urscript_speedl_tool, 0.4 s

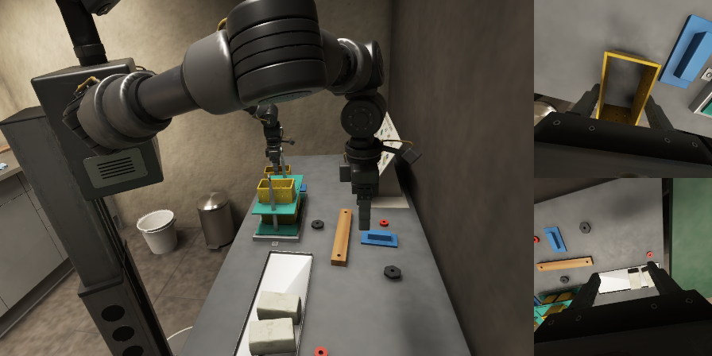R 154 369 540, 0 100 0, -21 0 -98, 82. L -30 630 1356, 0 100 0, -12 0 -99, 74. Base. Camera 1486, -6 44 90, 99 13 0

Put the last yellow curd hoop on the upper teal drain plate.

speedl(in_tool([0.000, 0.000, 0.000, 0.00, 0.00, 0.00]), a=5) # right
rq_move(64) # right
speedl(in_tool([-0.003, 0.002, -0.030, 0.00, 0.00, 0.00]), a=5) # left
rq_move(96) # left
set_base([0.000, 0.000, 0.000])
